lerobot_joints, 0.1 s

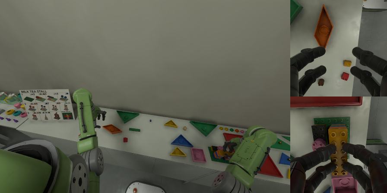R joints 41 -12 72 42 135 128 -87, 413 -481 111, 0 0 -100, -100 -1 0, 9, tips 18 -11 147, 18 14 148, -18 14 148, -18 -12 147. L joints 31 -27 93 50 67 -156 36, 410 395 217, 0 0 -100, -100 0 0, 42, tips 19 29 146, 18 -29 146, -18 -29 146, -18 29 147. Torso joints 825. Base. Camera 114 15 816, 71 13 -70, 18 -98 0
{"right_j1.pos": 40.7, "right_j2.pos": -11.6, "right_j3.pos": 71.6, "right_j4.pos": 42.1, "right_j5.pos": 134.6, "right_j6.pos": 127.8, "right_j7.pos": -86.6, "right_grip.pos": 7, "right_thumb_x.pos": 17.9, "right_thumb_y.pos": -10.7, "right_thumb_z.pos": 146.6, "right_index_x.pos": 18.4, "right_index_y.pos": 13.8, "right_index_z.pos": 147.7, "right_middle_x.pos": -18.4, "right_middle_y.pos": 14.0, "right_middle_z.pos": 147.7, "right_ring_x.pos": -18.4, "right_ring_y.pos": -12.5, "right_ring_z.pos": 147.2, "left_j1.pos": 31.1, "left_j2.pos": -26.9, "left_j3.pos": 93.0, "left_j4.pos": 50.1, "left_j5.pos": 67.5, "left_j6.pos": -156.3, "left_j7.pos": 36.4, "left_grip.pos": 34, "left_thumb_x.pos": 18.9, "left_thumb_y.pos": 29.0, "left_thumb_z.pos": 146.1, "left_index_x.pos": 18.4, "left_index_y.pos": -29.4, "left_index_z.pos": 146.4, "left_middle_x.pos": -18.4, "left_middle_y.pos": -29.2, "left_middle_z.pos": 146.4, "left_ring_x.pos": -18.4, "left_ring_y.pos": 29.1, "left_ring_z.pos": 146.6, "t1.pos": 825.4, "forward.pos": 0.0, "left.pos": 0.0, "turn_left.pos": 0.0}

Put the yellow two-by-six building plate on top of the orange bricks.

{"right_j1.pos": 41.0, "right_j2.pos": -11.0, "right_j3.pos": 71.0, "right_j4.pos": 41.7, "right_j5.pos": 134.8, "right_j6.pos": 127.4, "right_j7.pos": -86.6, "right_grip.pos": 0, "right_thumb_x.pos": 18.9, "right_thumb_y.pos": 16.3, "right_thumb_z.pos": 129.6, "right_index_x.pos": 18.4, "right_index_y.pos": -26.2, "right_index_z.pos": 120.7, "right_middle_x.pos": -18.4, "right_middle_y.pos": -28.0, "right_middle_z.pos": 119.7, "right_ring_x.pos": -18.4, "right_ring_y.pos": 27.5, "right_ring_z.pos": 120.2, "left_j1.pos": 31.1, "left_j2.pos": -27.0, "left_j3.pos": 93.1, "left_j4.pos": 50.1, "left_j5.pos": 67.5, "left_j6.pos": -156.3, "left_j7.pos": 36.5, "left_grip.pos": 33, "left_thumb_x.pos": 18.9, "left_thumb_y.pos": 28.9, "left_thumb_z.pos": 146.1, "left_index_x.pos": 18.4, "left_index_y.pos": -29.2, "left_index_z.pos": 146.4, "left_middle_x.pos": -18.4, "left_middle_y.pos": -29.5, "left_middle_z.pos": 146.5, "left_ring_x.pos": -18.4, "left_ring_y.pos": 28.9, "left_ring_z.pos": 146.2, "t1.pos": 825.3, "forward.pos": 0.0, "left.pos": 0.1, "turn_left.pos": 0.0}
